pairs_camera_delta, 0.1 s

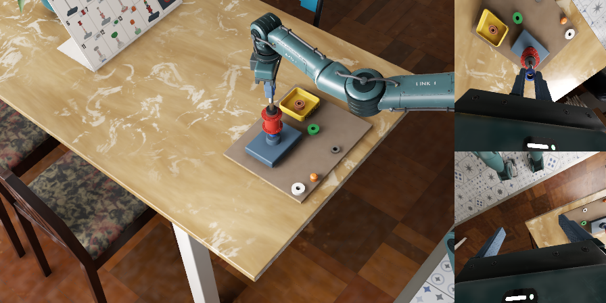R 618 -301 1723, 9 62 78, -79 52 -32, 110. L 112 -161 1832, 9 62 78, -25 77 -59, 19. Camera 1573, -9 -62 -78

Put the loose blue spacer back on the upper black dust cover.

R: position x=+0 y=+0 z=+0 | L: position x=+2 y=+13 z=+16 grip=-19
